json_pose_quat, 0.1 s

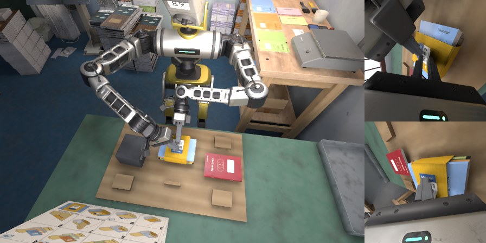R 495 -16 88, 4 64 -77, -5 -76 -64, 0. L 453 -8 98, 71 -4 -71, -70 5 -71, 13. Base. Camera 847 43 790, -58 -5 -81, -9 100 0
{"right": {"position": [0.495, -0.016, 0.088], "rotation": [0.342, -0.939, 0.033, -0.011], "gripper": 0.000}, "left": {"position": [0.453, -0.008, 0.098], "rotation": [0.266, -0.632, 0.674, -0.276], "gripper": 0.013}, "base": [0.000, 0.000, 0.000]}

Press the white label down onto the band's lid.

{"right": {"position": [0.495, -0.016, 0.086], "rotation": [0.340, -0.940, 0.033, -0.010]}, "left": {"position": [0.441, -0.007, 0.112], "rotation": [0.252, -0.634, 0.676, -0.280]}}
